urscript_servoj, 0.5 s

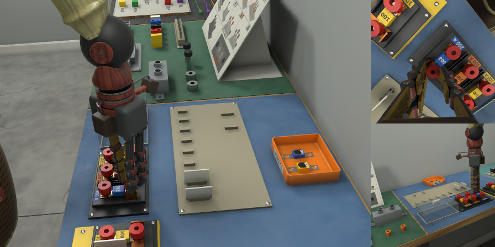R joints -5 10 42 103 0 24 124, 481 39 59, 0 0 -100, -88 48 0, 23. Torso joints 302. Camera 696 -511 583, -15 81 -57, 99 15 -4
servoj([-0.0848, 0.1703, 0.7397, 1.8047, -0.0009, 0.4241, 2.1590])
rq_move(210)
set_torso([0.302])

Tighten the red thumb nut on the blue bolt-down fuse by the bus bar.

servoj([-0.0846, 0.1721, 0.7390, 1.8009, 0.0006, 0.4263, 2.6894])
rq_move(180)
